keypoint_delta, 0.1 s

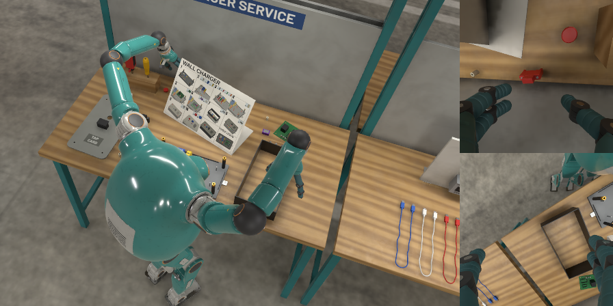R 302 1323 832, 0 100 0, -67 0 74, 126, tips 0 -75 146, 12 74 147, -12 74 147. L -143 1617 1653, 33 93 13, -86 24 45, 62, tips 0 40 145, 12 -39 147, -12 -40 147. Base. Camera 1737, 6 81 58, 100 -8 0

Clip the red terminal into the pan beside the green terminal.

R500500500 L523518499504499498496501502t500500500i500500500m500500500 B500500500
